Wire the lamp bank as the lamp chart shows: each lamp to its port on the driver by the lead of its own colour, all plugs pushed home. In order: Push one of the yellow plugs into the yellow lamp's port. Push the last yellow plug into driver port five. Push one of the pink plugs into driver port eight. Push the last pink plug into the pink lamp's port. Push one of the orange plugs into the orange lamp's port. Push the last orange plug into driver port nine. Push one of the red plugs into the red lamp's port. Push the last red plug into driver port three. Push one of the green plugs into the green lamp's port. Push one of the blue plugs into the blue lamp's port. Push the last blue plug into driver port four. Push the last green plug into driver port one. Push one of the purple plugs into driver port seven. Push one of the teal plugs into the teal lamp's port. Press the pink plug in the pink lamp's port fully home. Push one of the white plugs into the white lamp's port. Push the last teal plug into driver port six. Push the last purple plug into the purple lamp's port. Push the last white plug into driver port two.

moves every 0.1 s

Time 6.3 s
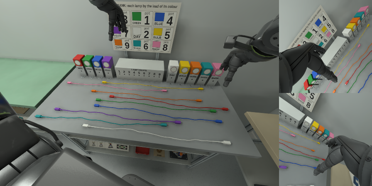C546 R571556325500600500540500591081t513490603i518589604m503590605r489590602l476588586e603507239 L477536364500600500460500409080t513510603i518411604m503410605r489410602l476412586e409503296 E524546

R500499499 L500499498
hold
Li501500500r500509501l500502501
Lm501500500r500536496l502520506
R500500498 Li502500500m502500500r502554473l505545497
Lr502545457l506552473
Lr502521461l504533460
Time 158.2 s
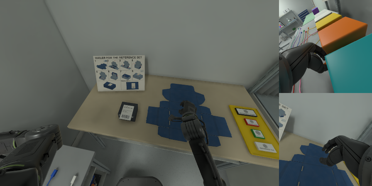C548 R556625334498586552548455576021t512523604i520556605m505556605r492533555l482533550e570627228 L324650255475597502508500600021t511477604i519444605m505443605r491465549l482466545e413602285 E500548

L535474492500505500500m500501500r500500504l500500503
L541476491500506500500r500501503
L540479491500507500500r500500502l500500501
L532485493500506500500r500500502l500500501
L523490494r500500502
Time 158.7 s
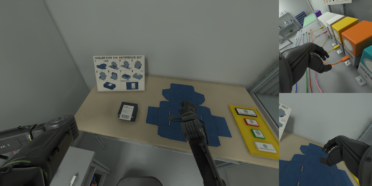C548 R556625334498586552548455576021t512523604i520556605m505556605r492533555l482533550e569627228 L338641252474597505516499599021t512478604i520444605m505443605r491466553l482466548e426600293 E500548

L514494496499502500500l500500501
L508496497499501500500r500500501
hold
hold
L501499499
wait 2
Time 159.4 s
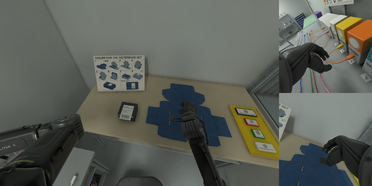C548 R556625334498586552548455576021t512523604i520556605m505556605r492533555l482533550e570627228 L342640252474597505518500598021t512478604i520444605m505443605r491466555l481466549e430600294 E500548

L500498499
L497493498499501503500
L492484498496502507500e503508494
L486472498492503512500e506515488
L482459501488504518500e509523481
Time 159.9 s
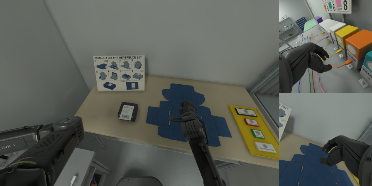C548 R556625334498586552548455576021t512523604i520556605m505556605r492533555l482533550e570627228 L338634251466594500520507598021t512478604i520444605m505443605r491466555l481466549e431602292 E500548

L480447509485507523500e511529475
L482439521484511528500e514534467
L488436537483515532500e517537459
L500439555484521534500e521539451
L516448571486526534500e523539443
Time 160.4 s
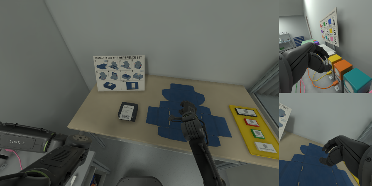C548 R556625334498586552548455576021t512523604i520556605m505556605r492533555l482533550e570627228 L332608264431571490528539588021t512478604i520444605m505443605r491466555l481466549e436615279 E500548

L535463585489532532500e526537435
L553481597493539527500e523532430
L566496609497549518500e513526431
L578504619497559507500e496518437
L593507620490566499500l501501500e480511446
